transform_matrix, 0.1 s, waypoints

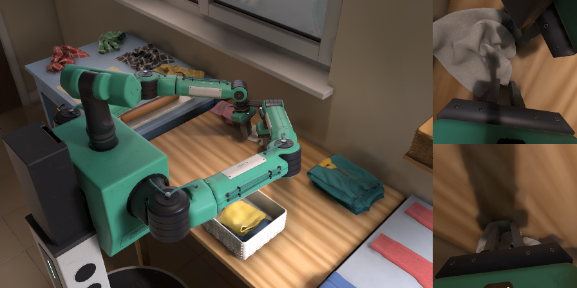R 761 -16 25, 14 11 -98, -80 59 -5, 25. L 746 96 29, 10 -20 -98, -98 -20 -6, 22. Base. Camera -336 -861 1114, 54 57 -62, 73 -69 0
right matrix: -0.579 -0.803 0.144 0.761 -0.797 0.594 0.108 -0.016 -0.173 -0.052 -0.984 0.025; gripper: 0.025
left matrix: 0.180 -0.979 0.097 0.746 -0.961 -0.196 -0.197 0.096 0.212 -0.058 -0.976 0.029; gripper: 0.022
base: 0.000 0.000 0.000

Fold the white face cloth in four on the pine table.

right matrix: -0.579 -0.803 0.144 0.761 -0.797 0.594 0.108 -0.016 -0.172 -0.052 -0.984 0.011
left matrix: 0.185 -0.978 0.098 0.746 -0.960 -0.201 -0.195 0.095 0.210 -0.058 -0.976 0.014
